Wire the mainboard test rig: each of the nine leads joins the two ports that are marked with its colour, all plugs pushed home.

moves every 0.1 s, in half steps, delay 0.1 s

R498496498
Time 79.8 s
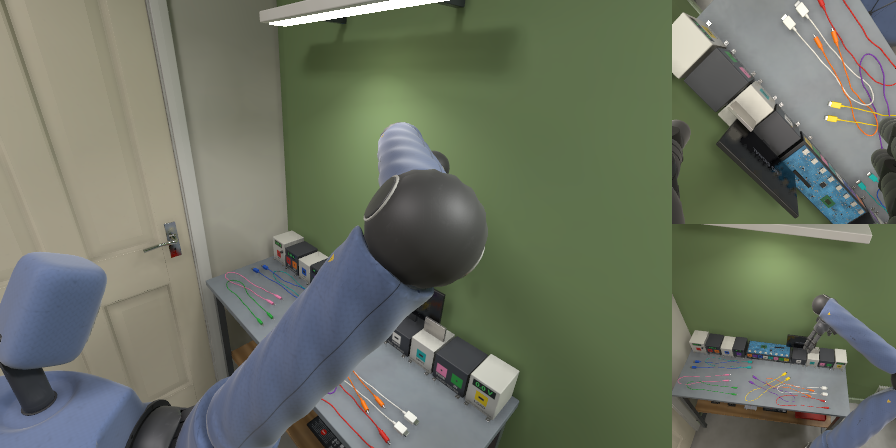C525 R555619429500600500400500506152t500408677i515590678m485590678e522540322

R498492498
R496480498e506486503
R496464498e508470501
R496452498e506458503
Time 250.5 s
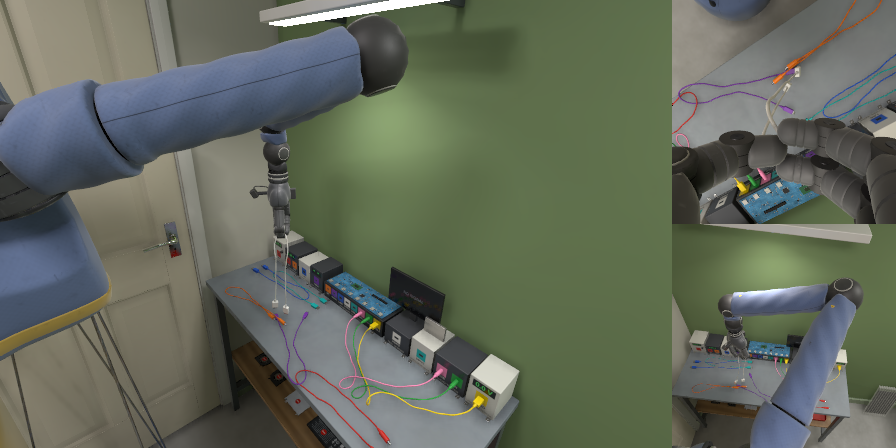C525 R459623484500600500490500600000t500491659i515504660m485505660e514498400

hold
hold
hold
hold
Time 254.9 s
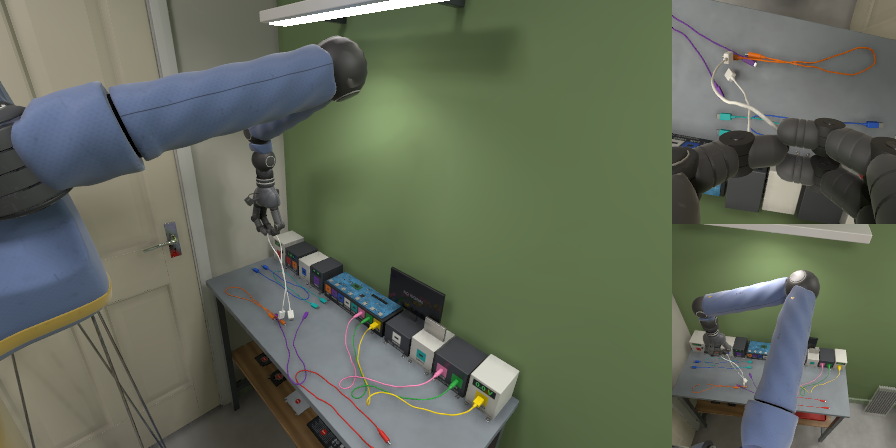C525 R442637513500600500425500567000t500491659i515504660m485505660e499504434

R451546549500502500500e466546561
R453546549502504500500e464542557
R453548547502504500500
R453546547502504500500
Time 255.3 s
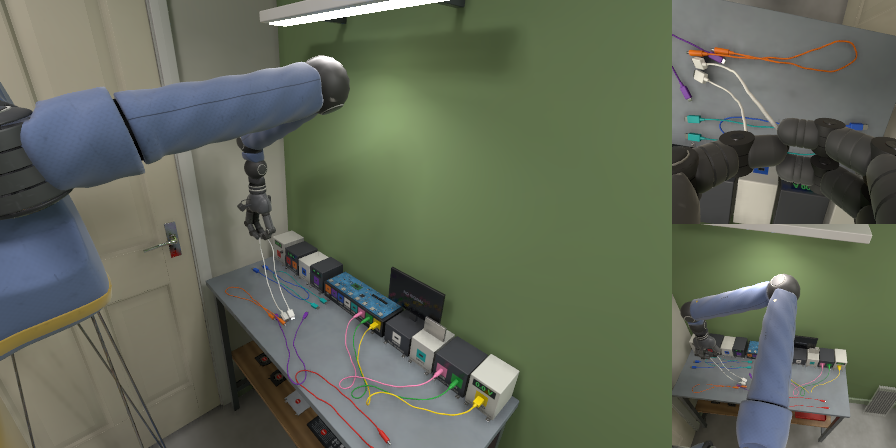C525 R432647524500600499427500568000t500491659i515504660m485505660e490512448

R453548545502506500500
R455552544502510500500
R458558540502516498500e459554546
R462562536500524498500e464558540
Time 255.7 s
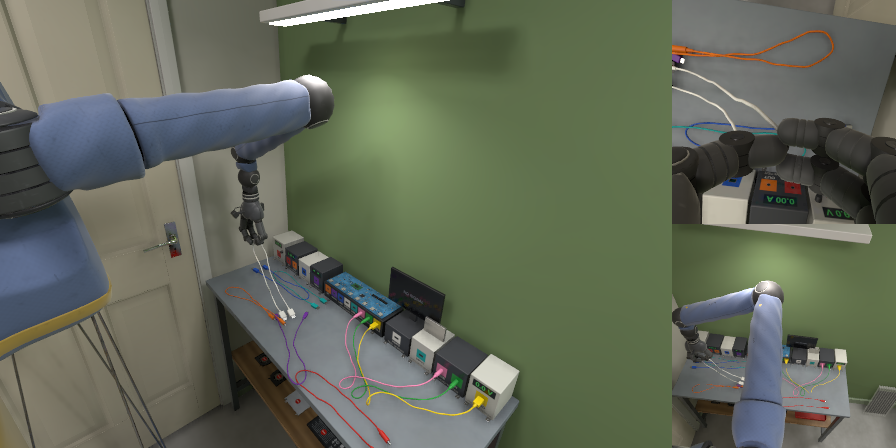C525 R423658535499600500430500571000t500491659i515504660m485505660e482522459

R464564533502528500500e462566534
R465566531502530500500e466566533
R465566531502530498500
R465568531502532498500
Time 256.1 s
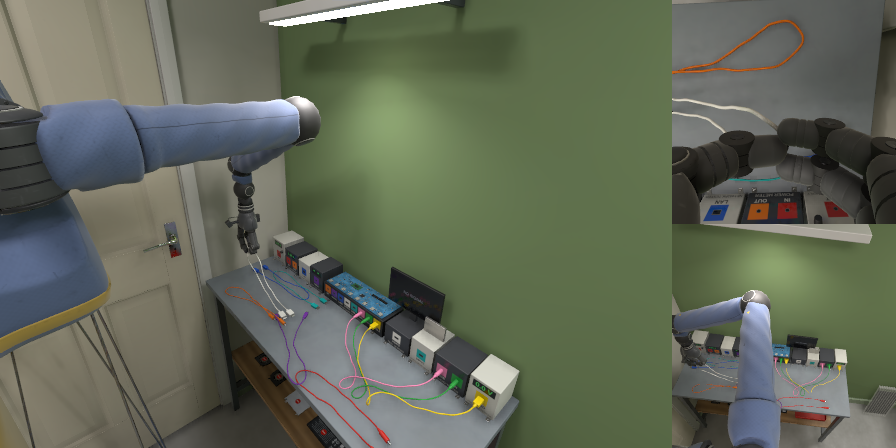C525 R415673542500600499445500584000t500491659i515504660m485505660e474535467

R467566529502536500500
R469568523502542500500
R476564518502548500500e468570515
R478560514502550500500
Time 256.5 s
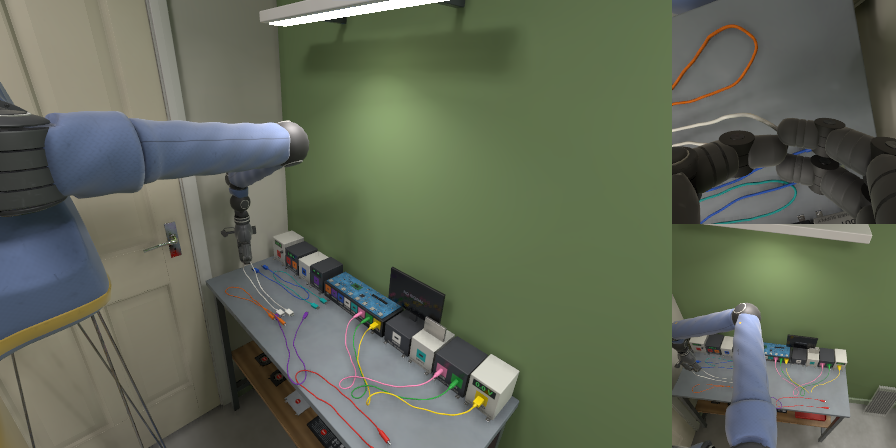C525 R409688548500600500470500596000t500491659i515504660m485505660e466551472

R481554512502550498500
R483550508500548498500
R485538509500538500500
R489526505502526500500i500495497
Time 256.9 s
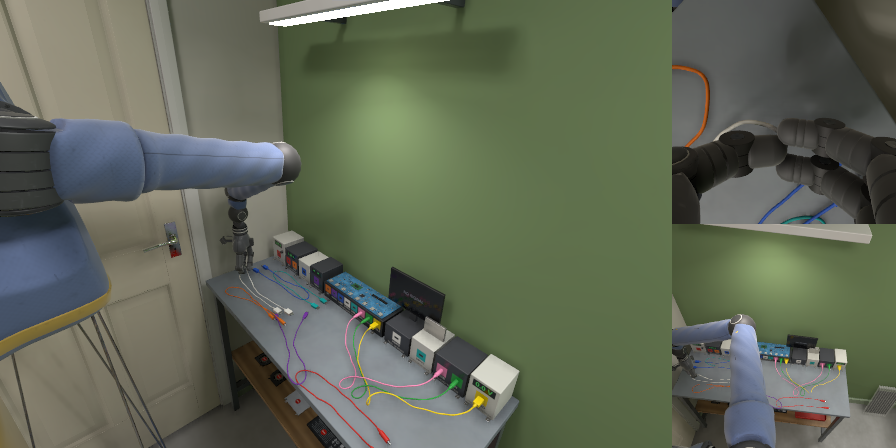C525 R404702551500600499511501599000t500491659i515504660m485505660e459567473

R496512502t500500498i500503499m500502499
Rt500487500i500517500m500516500
R498498500500500500500t500478501i500521500m500525500
Rt500478502i500522500
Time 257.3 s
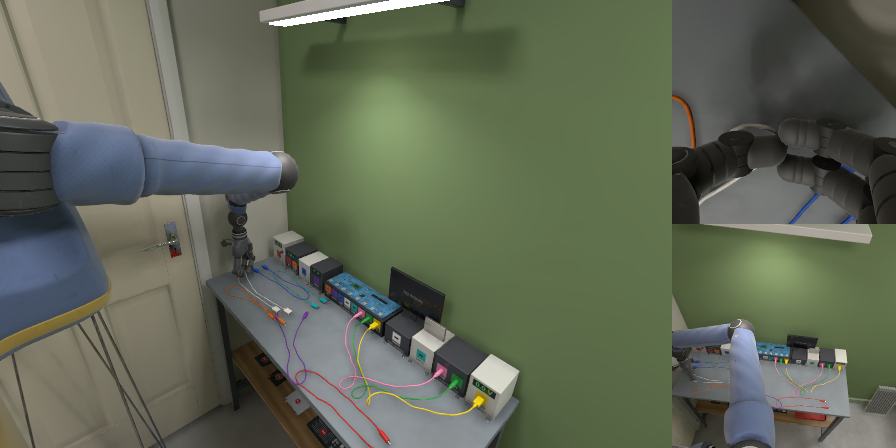C525 R404705552500600500519500598000t500488658i515508659m485508660e459569473

R496498500i500515500m500514500
hold
hold
R500496498t500500499
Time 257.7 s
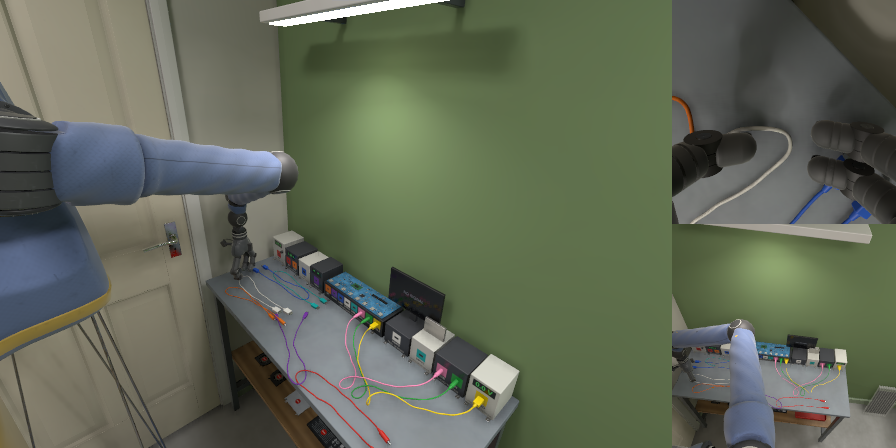C525 R404705552500600500519500598041t500467660i515530660m485530660e459569473

R509492491
R518488486e519488490
R520480486
R515470488
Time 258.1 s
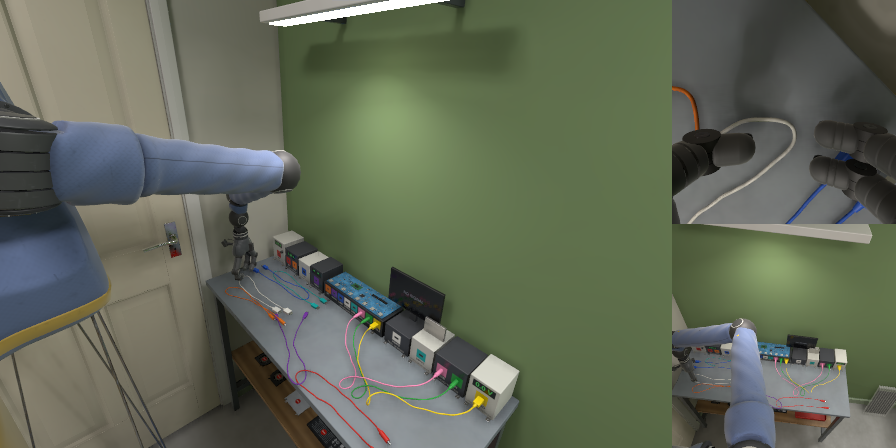C525 R406704550500600500519500598042t500467659i515532660m485531660e461567472

R509462493
R500460496
R496474500
hold
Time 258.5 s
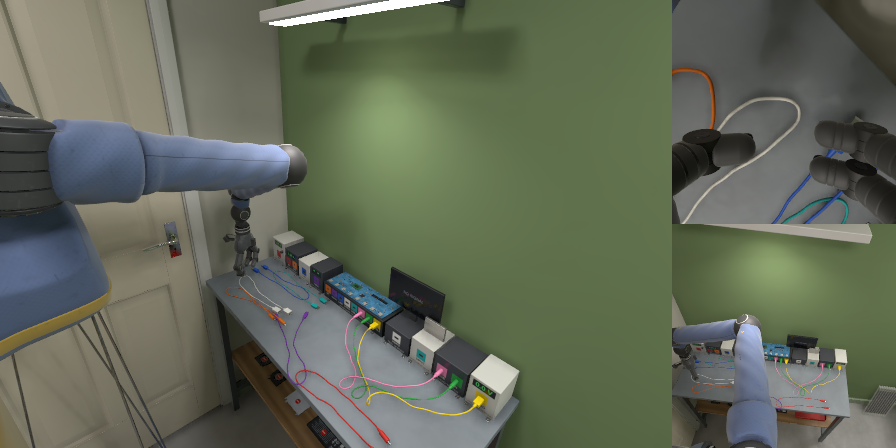C525 R408697549500600500519500598042t500467659i515532660m485531660e465563470

hold
hold
hold
hold
R515490488500504500500
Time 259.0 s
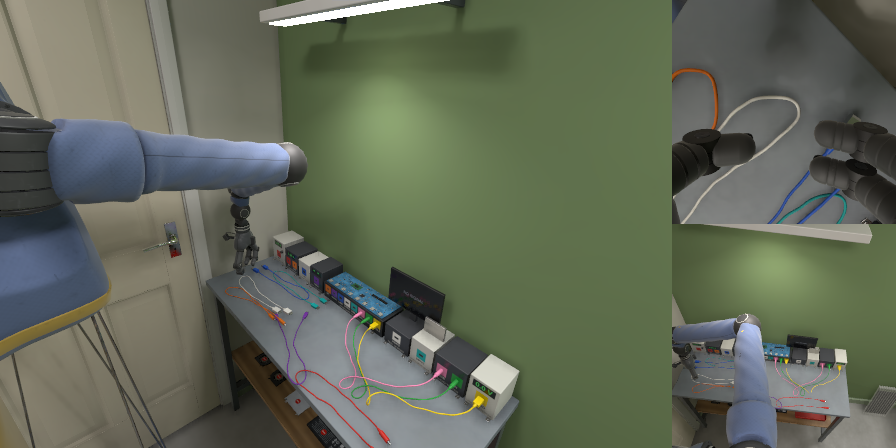C525 R408696549500600500519500598042t500467659i515532660m485531660e465562470

R535482475500508500500
R556476464500512500500e550482465
R569472453500514500500e561478454
R584476444500516500500e570484441
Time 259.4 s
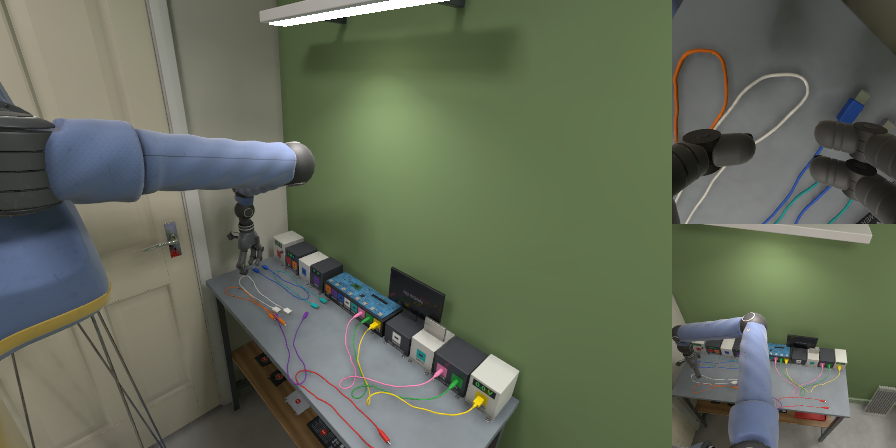C525 R415693544500600500524500597042t500467659i515532660m485531660e473560465

R589484439500518500500e574494429
R591490439500520500500e570496427
R591494439500520500500e564496428
R591498439498520500500e560496426
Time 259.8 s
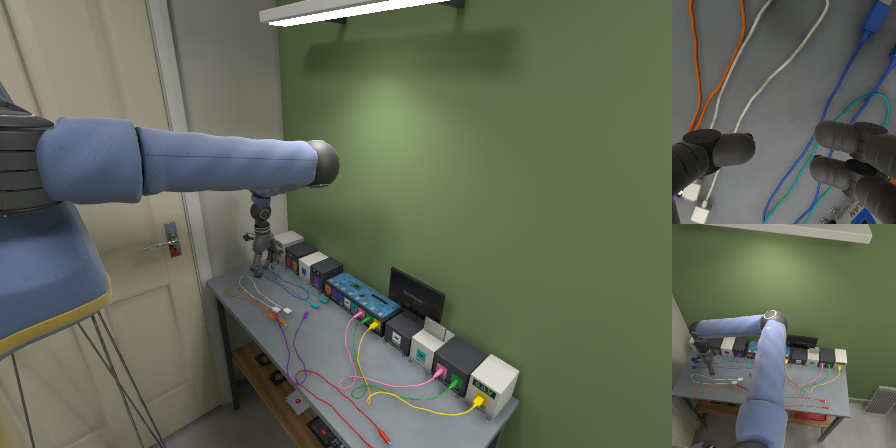C525 R435689532500600501537499593042t500467659i515532660m485531660e489557450

R591498439498518500500e556496425
R591498437500518500500e554496421
R591496437500520500500e550496421
R593498439500520500500e546494420
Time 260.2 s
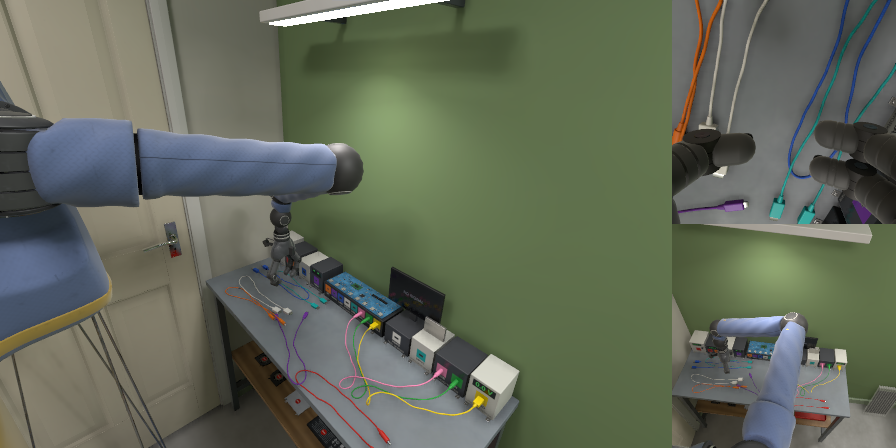C525 R455689518500600501550500587042t500467659i515532660m485531660e502555433

R591498441498518500500t500505500i500496500m500496500
R586498447498516500500t500506500i500495500m500495500
R577498456500516498500m500495500
R560498468500512498500t500503500i500495500m500495500e518498458
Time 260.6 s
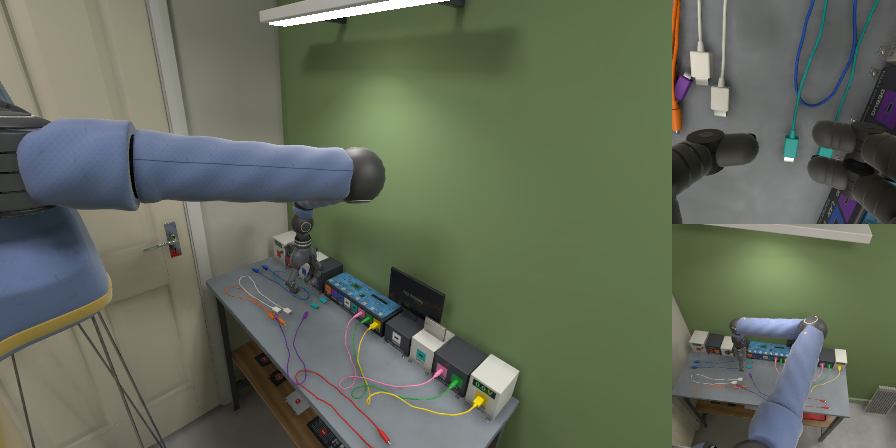C525 R476689505500600500562500579036t500471659i515529660m485529660e511554416

R540496478500508500500t500502500i500495500m500495500e510496477
R517496490t500502500
Rt500503500m500498500
Rt500500499m500499499
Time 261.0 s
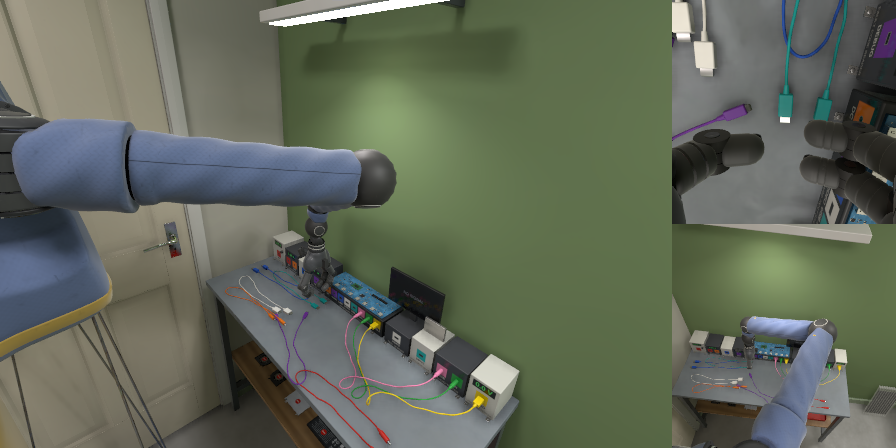C525 R485689500500600501567500574027t500474659i515523660m485523660e515553408

Rt500502500m500499500
R498498500500500498500t500501499i500498500m500498500
R494506501502500496500t500501500i500499500m500499500
R487516505507500493500m500501500
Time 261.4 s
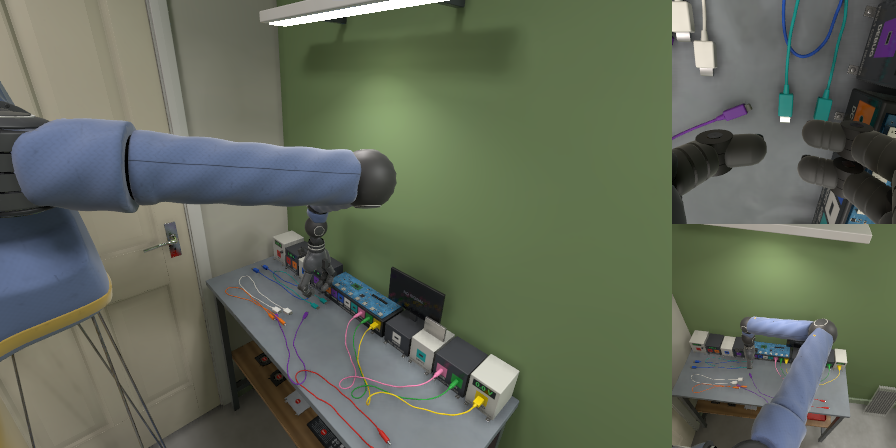C525 R486689500500600501567499574024t500476658i515522660m485522660e515553408

R481530510509500489500i500501500
R477536512513498487500
R474540513515498488500
R475540511513500487500e494532501
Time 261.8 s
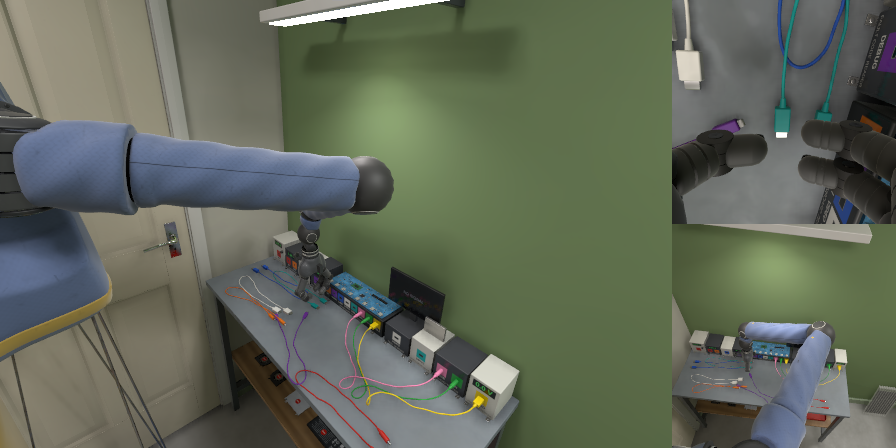C525 R483696502507599507566490574024t500476658i515522660m485522660e514557409

R481540508511500489500e491528507
R487536507
R494528501
R498518500502500498500
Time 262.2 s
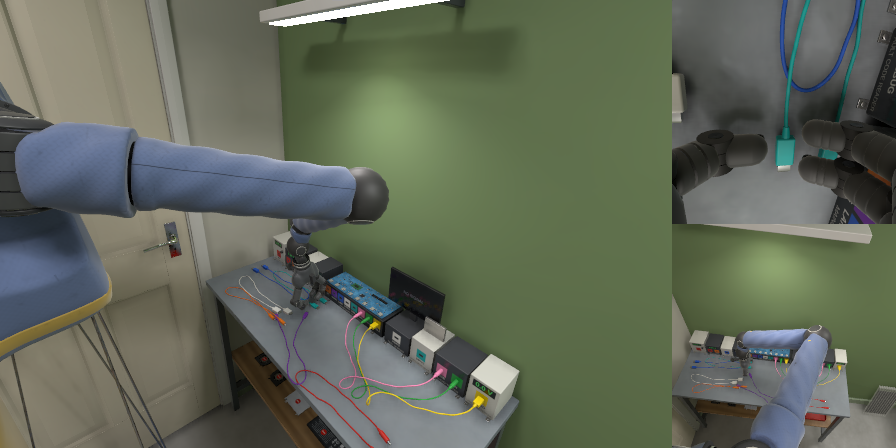C525 R479705504514598514565480574024t500476658i515523660m485522660e512563410

R496508496
R491502491
R489498491
R487500489
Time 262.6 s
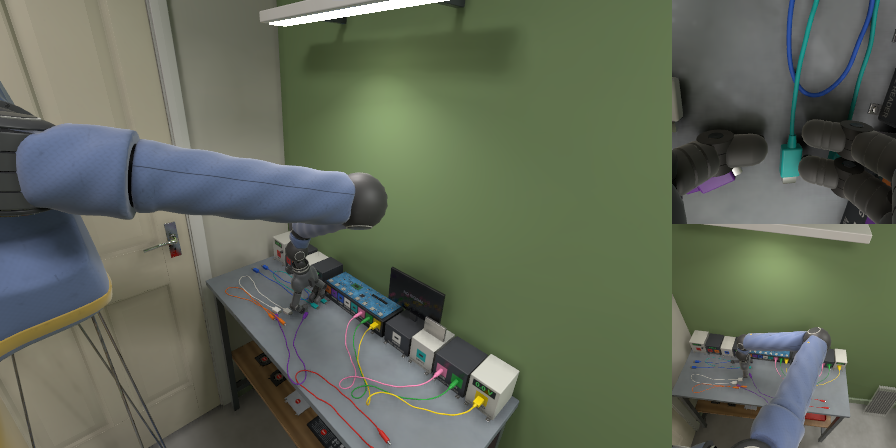C525 R479708504514598515565479574024t500476658i515523660m485523660e512566410

R485500486
R485500486t500500501
R491500491
Rt500499501
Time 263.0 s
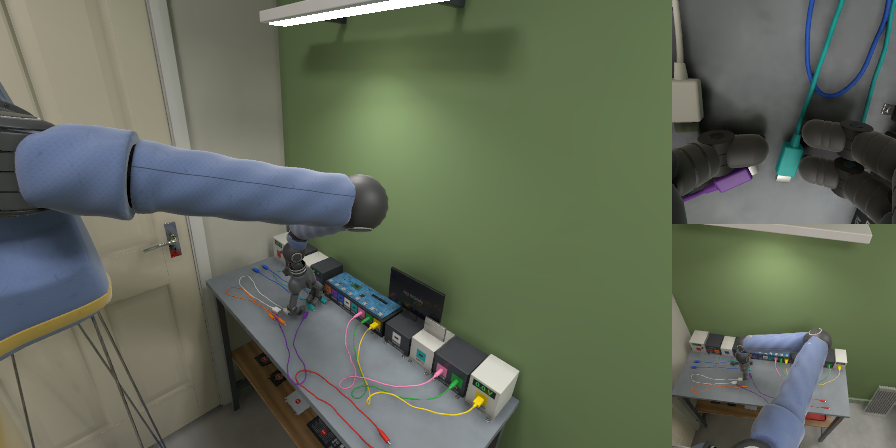C525 R476708501514598515565479573023t500477658i515523660m485523660e512566408

hold
Rt500498501
hold
R498498502500506500500t500497501
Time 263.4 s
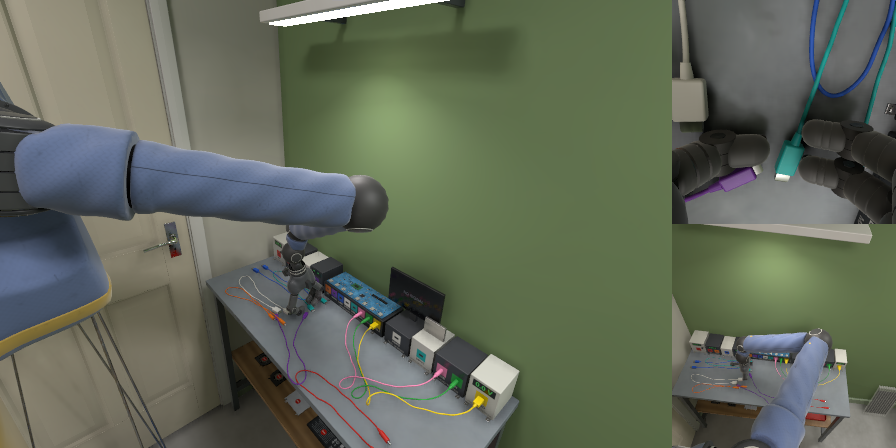C525 R476708501514598515565479573023t500478658i515523660m485523660e512566408

R500498502498514502500e497502508
R502498504498522504500t500497501
R505496507495528506500
R505496507495528506500t500499501
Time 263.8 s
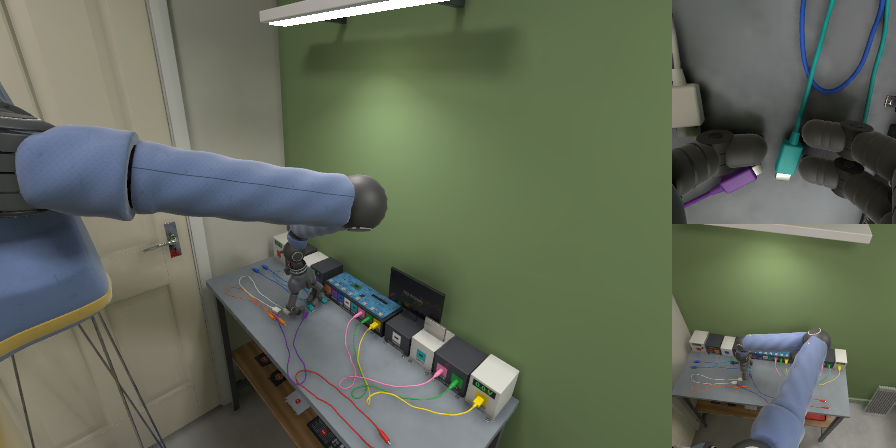C525 R477708501514598512572482567025t500475658i515523660m485523660e511567410

R505496507498522504500t500500501
R500502502500512502500t500501500
R498508500t500502499e495504508
R498508500e495504508
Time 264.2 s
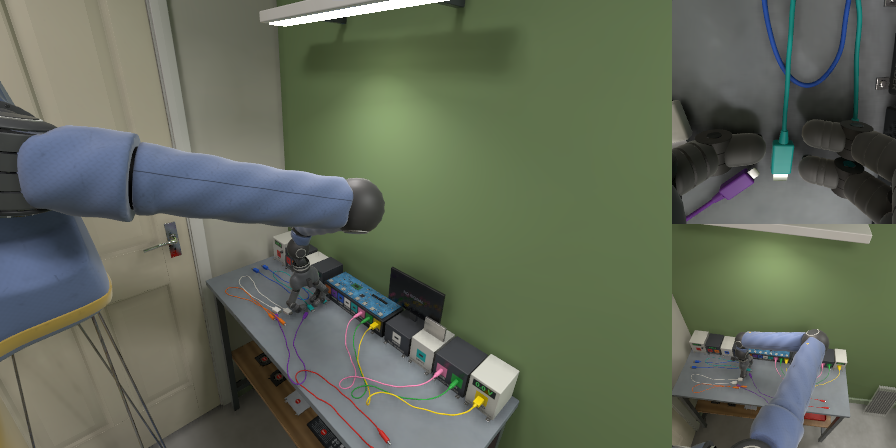C525 R478708502512599508582486555025t500475659i515523660m485523660e510569411

hold
Ri500499500m500499500
Rt500503501i500495500m500495500
hold
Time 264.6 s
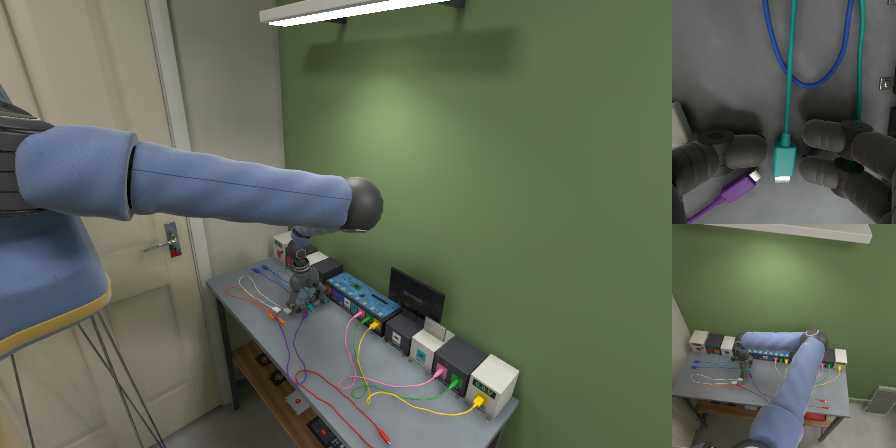C525 R478709502511599508582486555023t500477657i515522660m485522660e510569411

Rt500503502i500495500m500495500
Rt500502502i500495500m500495500
Rt500502502i500496500m500495500
Rt500497501i500495500m500501500
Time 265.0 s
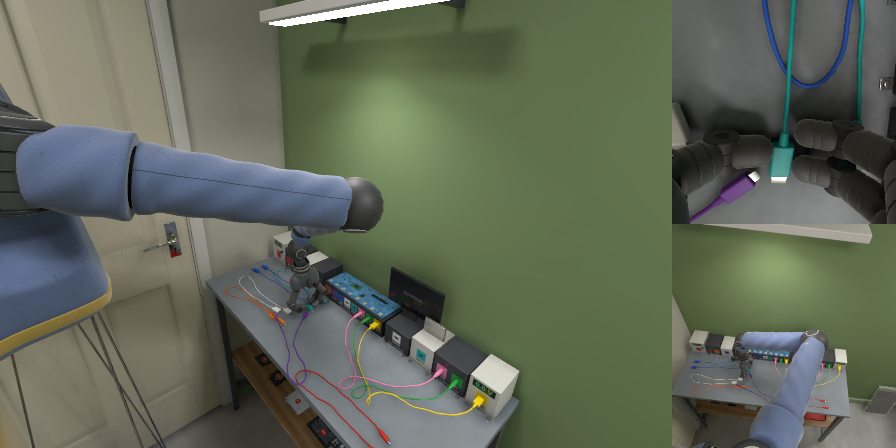C525 R478709502511599508582486555013t500481657i515516660m485516660e510569411

Rt500497501i500495500
Rm500501499
Ri500495500
Rt500500502i500498500
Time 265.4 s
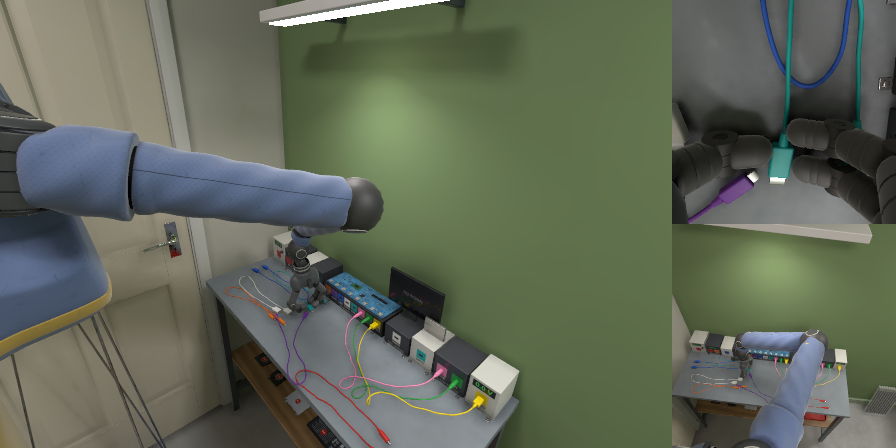C525 R478709502511599508582486555012t500480656i515511660m485517660e510569411

Rt500508498i500494497m500493497
Rt500515494i500489493m500487494
Rt500520489i500485490m500483491
Rm500483491
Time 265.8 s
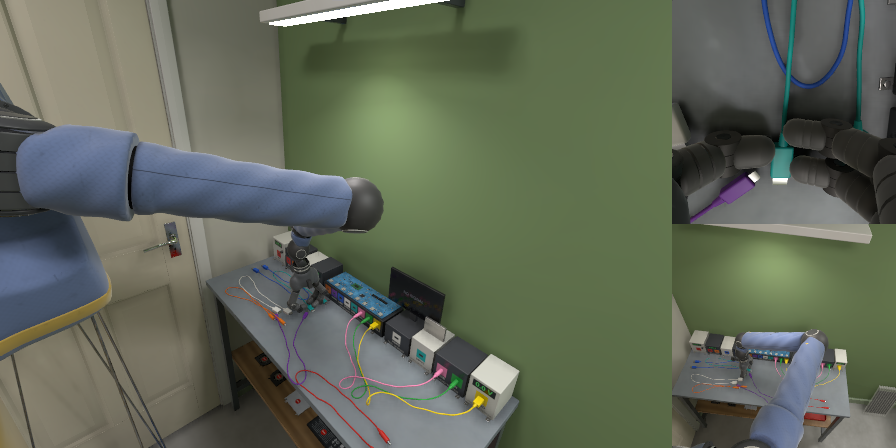C525 R478709502512599508582486555007t500482657i515509659m485515659e510569411

Rt500520489i500484491
Rm500483492
hold
R498504500500500500500t500520488i500483490
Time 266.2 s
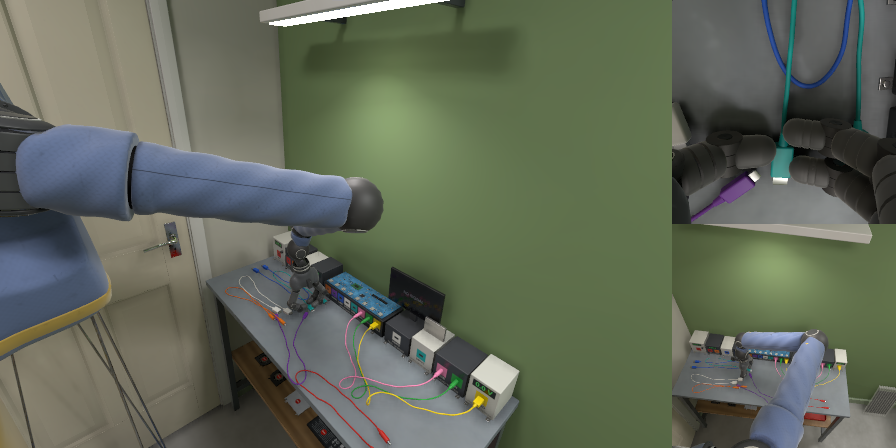C525 R478709502512599508582486555007t500483657i515508660m485515659e510569411

hold
hold
R498494500
R498482498
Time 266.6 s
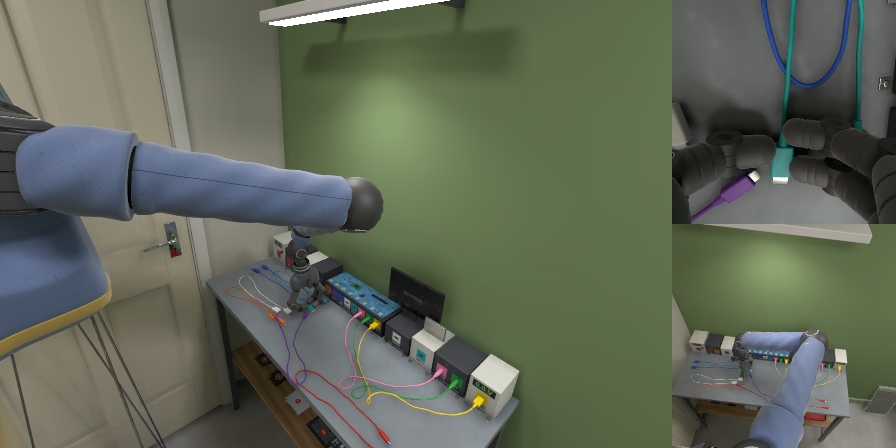C525 R478709502511599508583486555007t500482658i515508660m485515659e510569411

R496468498500496500500t500521487i500483489m500482491
R494454497500494500500
R494436497498488502500e513458493
R493422493496480504500
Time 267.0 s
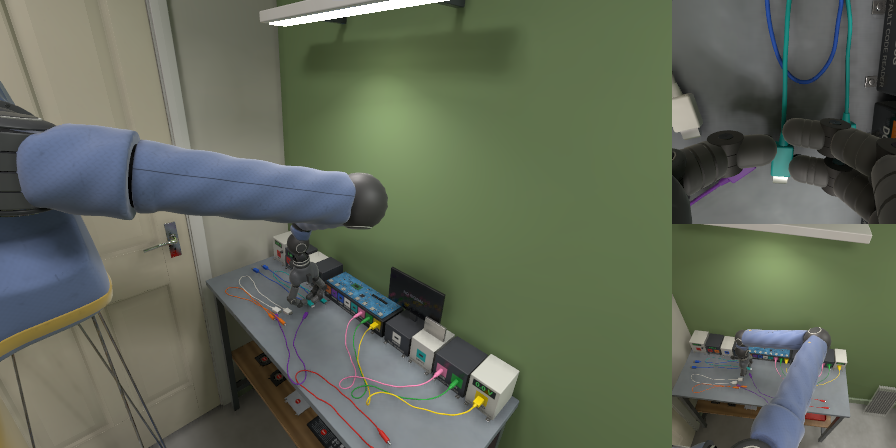C525 R477699502510599508580487559006t500483659i515508660m485515660e512563410

R491414493496476504500
R489412493496476504500e513446489
R491408493494476501500e511440495
R491404493494478499500e508438497
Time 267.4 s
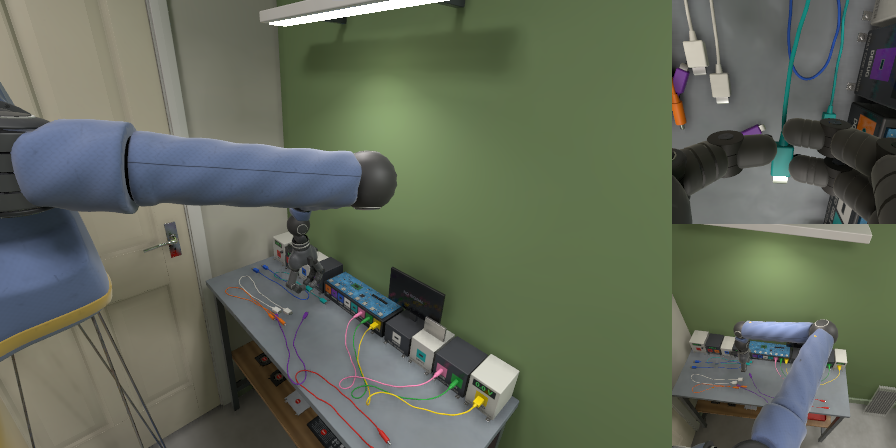C525 R476683500507599508570490571006t500483659i515508660m485515660e515553407

R491400493494478495500e506438499
R491396493495478493500e504436500
R488392495497478494500e502430502
R490390495497480492500e500428500
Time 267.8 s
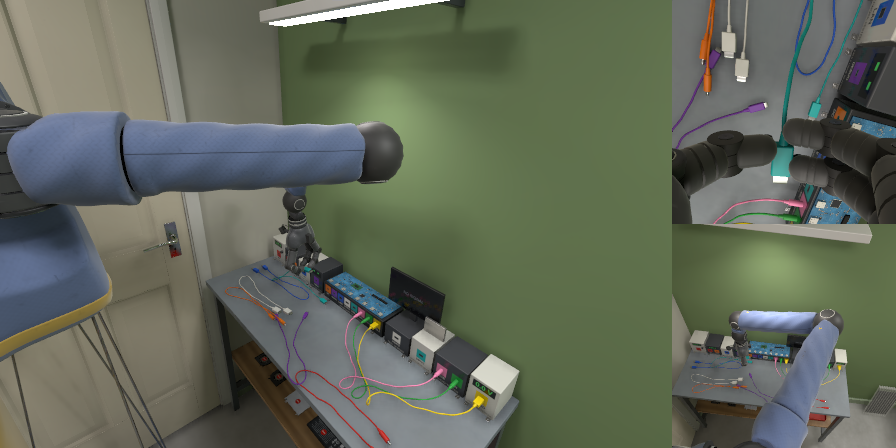C525 R475662499509599506557490582006t500483659i515508660m485515660e516539406

R491388493497480490500e498428500
R491388493497478490500e496428498
R490386495499478490500e494426495
R489388493499480490500e493428493
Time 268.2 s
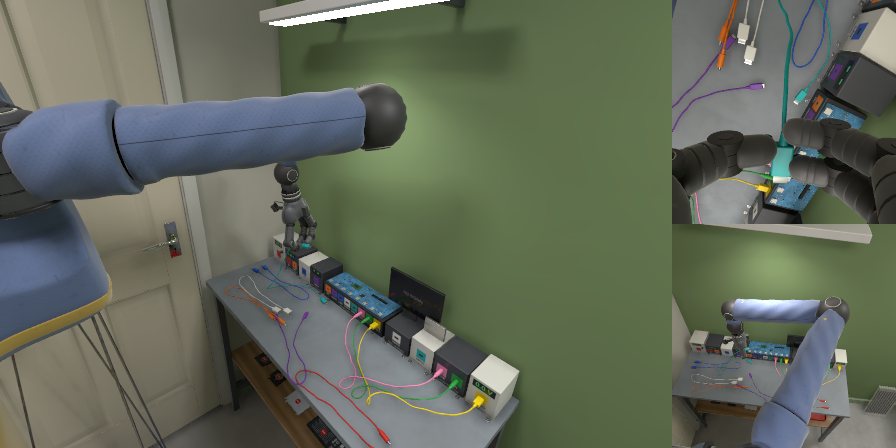C525 R473638498515599508542486590006t500483659i515508661m485515660e516523406

R491384493499480488500
R491386493499478488500
R491386493499478490500
R491388493501478490500e490430477
